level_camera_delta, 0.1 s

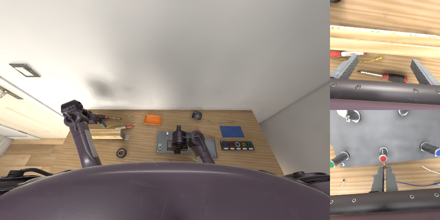R 67 715 161, 0 100 -1, 100 0 -3, 4. L -447 653 295, 0 100 0, -100 0 0, 110. Base. Head 0 57. Camera 785, 0 84 54, 100 0 0

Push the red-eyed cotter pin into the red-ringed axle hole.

R500500508501500500496 L500500501500500500500 B500500500
